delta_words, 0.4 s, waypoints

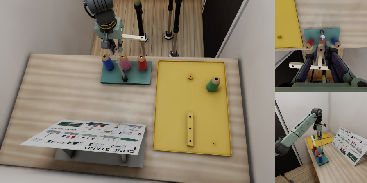R -155 659 442, 0 100 -1, -99 0 14, 20. Base. Camera 938, -10 93 36, 99 11 0

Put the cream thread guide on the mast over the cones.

R left 5 down 10 away 6 tipaway 1 ccw 4 close 20
